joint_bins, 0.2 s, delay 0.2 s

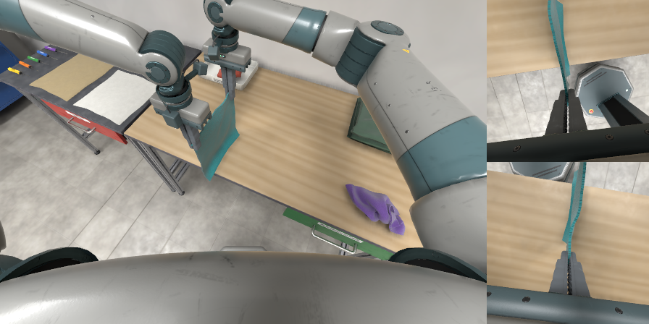R joints 84 6 -83 74 82 -95 -87, 661 46 1036, -1 -1 -100, 42 91 -1, 3. L joints 110 34 -119 130 93 -66 66, 454 141 1037, -1 -1 -100, -43 -90 1, 4. Torso joints 801. Base. Head 0 60. Camera 124 1 1509, 50 0 -87, 0 -100 0

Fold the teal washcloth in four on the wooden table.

126 115 124 107 126 128 120 0 124 136 123 123 126 134 115 12 128 128 128 128 128 128
